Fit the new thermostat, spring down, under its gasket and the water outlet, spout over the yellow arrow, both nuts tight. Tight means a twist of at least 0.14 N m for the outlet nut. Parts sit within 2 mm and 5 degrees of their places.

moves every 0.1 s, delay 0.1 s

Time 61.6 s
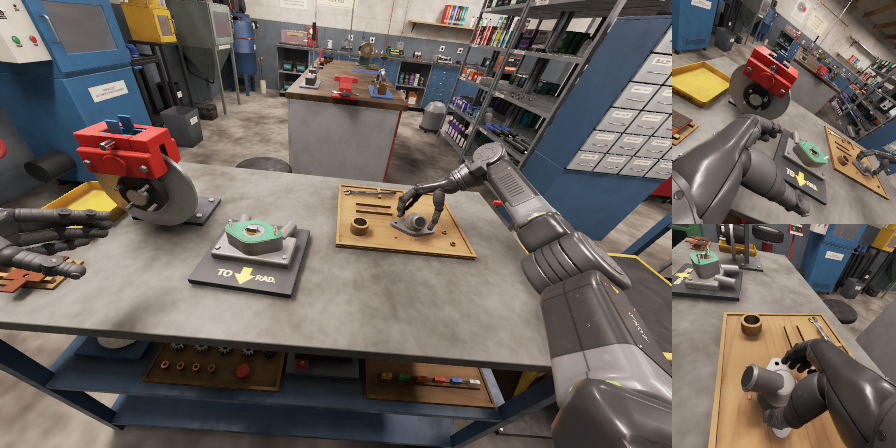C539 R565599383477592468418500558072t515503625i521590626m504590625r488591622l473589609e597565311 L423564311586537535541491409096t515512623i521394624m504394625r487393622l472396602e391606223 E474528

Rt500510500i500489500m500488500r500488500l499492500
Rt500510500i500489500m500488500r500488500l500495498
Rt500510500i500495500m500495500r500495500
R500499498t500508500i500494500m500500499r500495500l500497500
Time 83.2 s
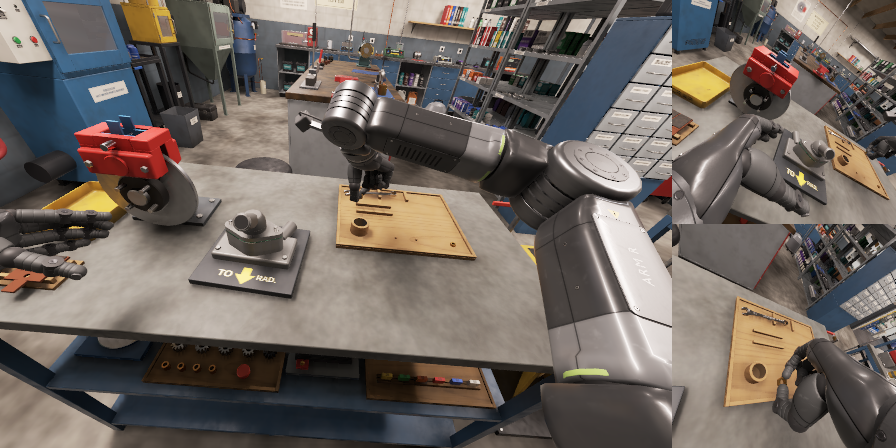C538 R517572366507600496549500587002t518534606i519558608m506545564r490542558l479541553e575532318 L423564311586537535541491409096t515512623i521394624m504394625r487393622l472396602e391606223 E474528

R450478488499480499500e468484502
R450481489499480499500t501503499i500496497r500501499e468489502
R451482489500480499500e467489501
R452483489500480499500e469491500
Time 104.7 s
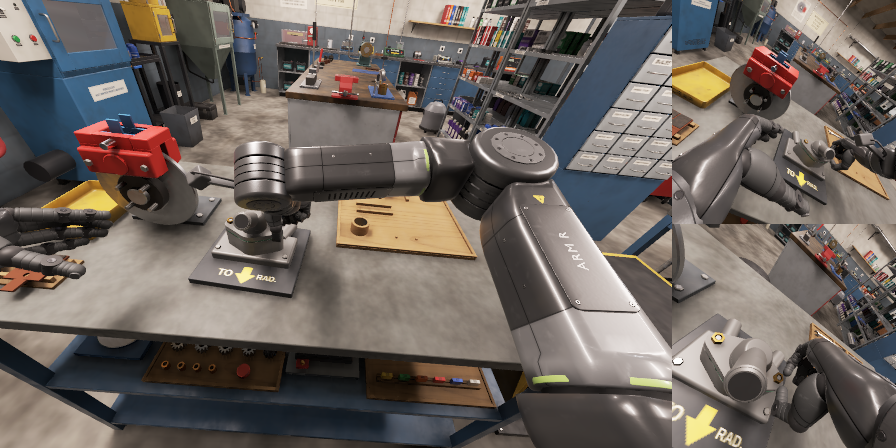C539 R480587350501600506513494599007t518531606i518563608m506543574r490540566l479539559e555534322 L423563311586537535541491409096t515512623i521394624m504394625r487393622l472396602e391606223 E474528

R488499503
R486499498
R490499495t503501499
R496499490t502502499
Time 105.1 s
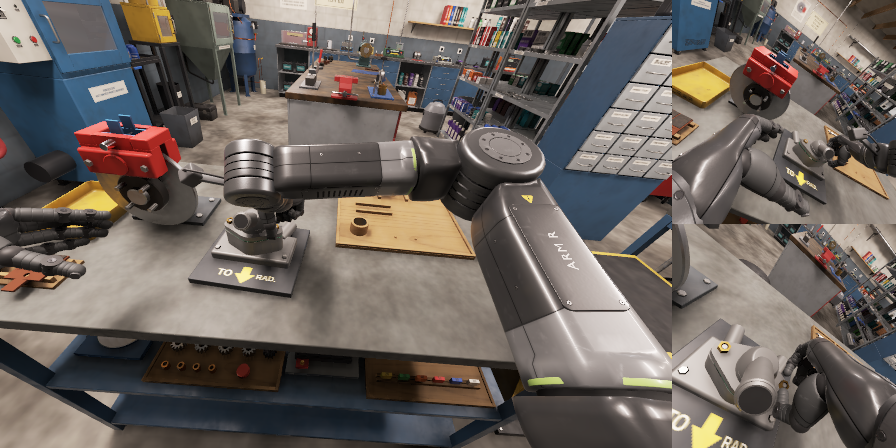C539 R476587351501600506512494599008t516530607i518563608m506543574r490540566l479539559e552534323 L423563311586537535541491409096t515512623i521394624m504394625r487393622l472396602e391606223 E474528

R503498487t501501500
R510498490
R515498496t499500500e512496499
R515499501i499497498
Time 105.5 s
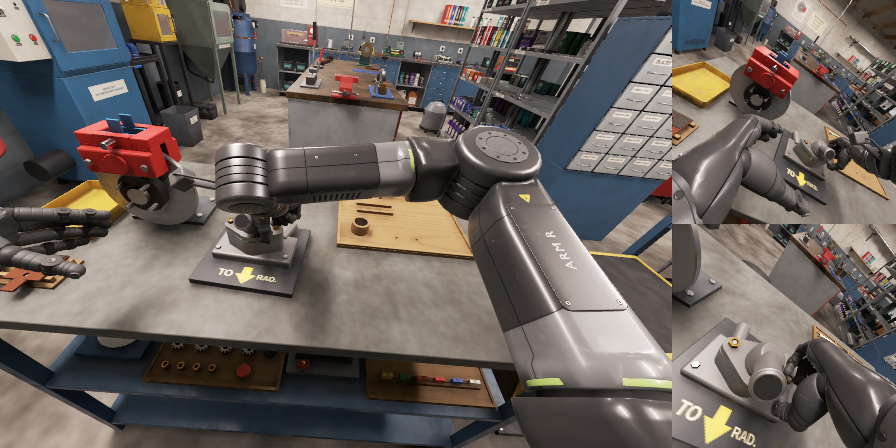C539 R476587347501600507513493599008t518532606i518565609m506543574r490540566l479539559e552534322 L423563311586537535541491409096t515512623i521394624m504394625r487393622l472396602e391606223 E474528

R511499505
R505499510i500496498
R499500512i500499500
R492500508
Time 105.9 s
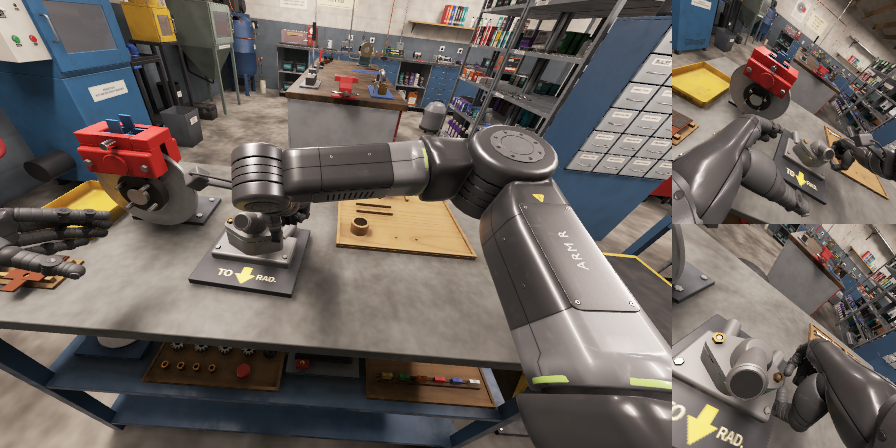C539 R480587349501600506513494599006t517532606i518563607m506543574r490540566l479539559e556533322 L423563311586537535541491409096t515512623i521394624m504394625r487393622l472396602e391606223 E474528

R487499503
R487498497t503500500
R489499494t505501500
R496500491
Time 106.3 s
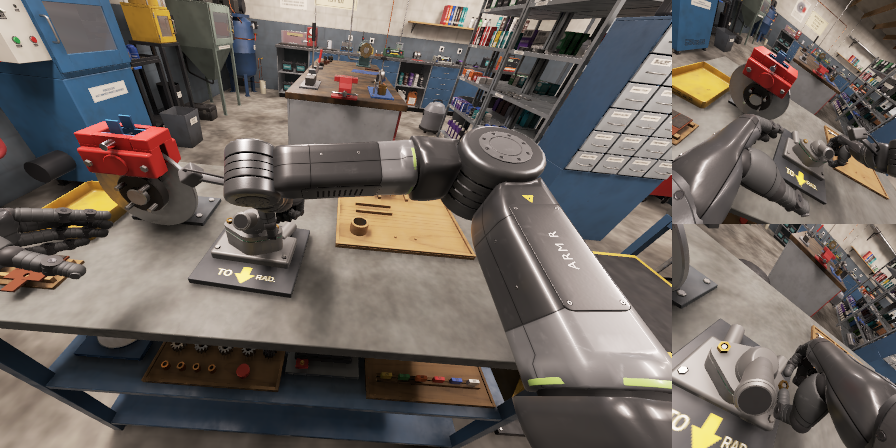C539 R476587351501600506512494599008t515530607i518562608m506543574r490540566l479539559e552534323 L423563311586537535541491409096t515512623i521394624m504394625r487393622l472396602e391606223 E474528

R503499488
R510498490t499500500
R515498495
R516499501
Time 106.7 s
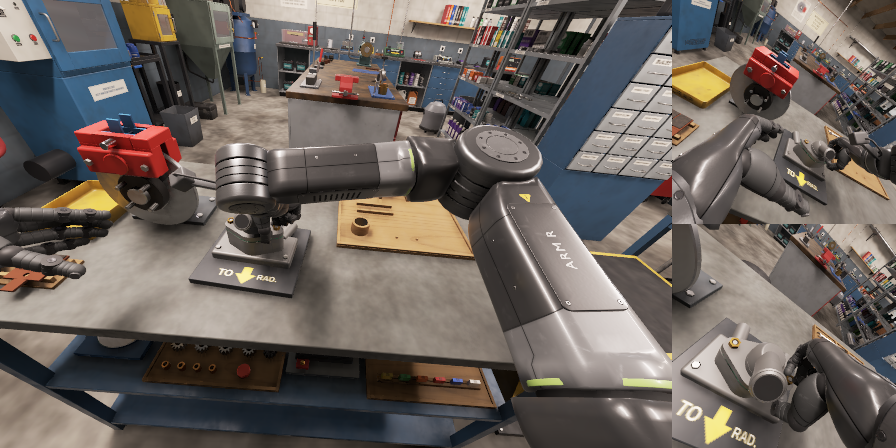C539 R476587347501600507512493599008t518531607i518565609m506543574r490540566l479539559e552534322 L423563311586537535541491409096t515512623i521394624m504394625r487393622l472396602e391606223 E474528

R512499505
R504498509i500497499
R498499511i500499500
R492500508
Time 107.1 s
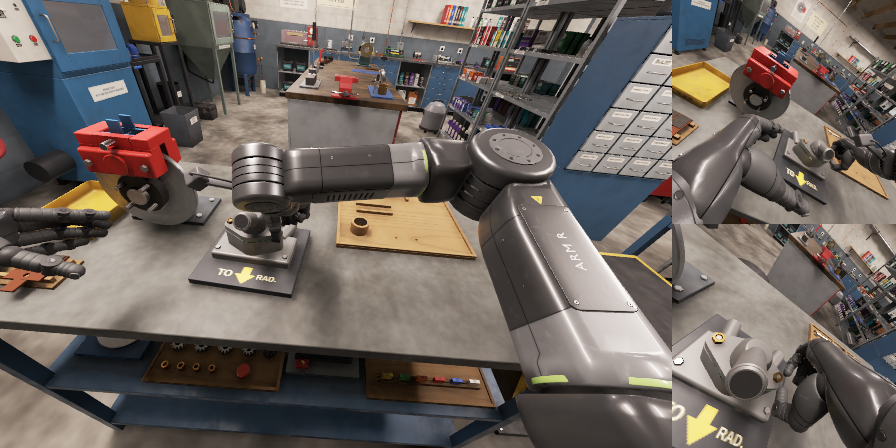C539 R480587349501600506513494599007t517531607i518563608m506543574r490540566l479539559e556534322 L423563311586537535541491409096t515512623i521394624m504394625r487393622l472396602e391606223 E474528

R488499504e487499500
R487499498e486497499
R490499494t504502499
R496499490
